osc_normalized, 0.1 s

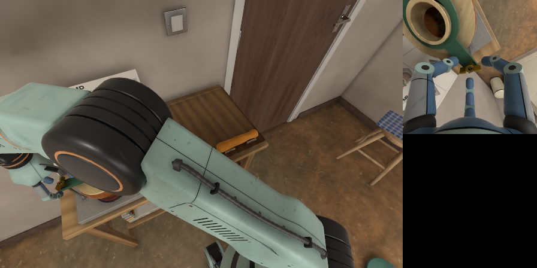R 384 490 173, 0 0 -100, -46 89 0, 51, tips 0 -33 146, 29 17 147, -29 17 146. Base. Camera 39 183 706, 54 -22 -82, -38 -93 0

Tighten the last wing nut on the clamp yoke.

[0.000, 0.000, 0.003, 0.001, 0.001, 0.348, 0.29, 0.000, 0.000, 0.000, 0.000, 0.000, 0.000, 0.000, 0.000, 0.000, 0.000, 0.000, 0.000]
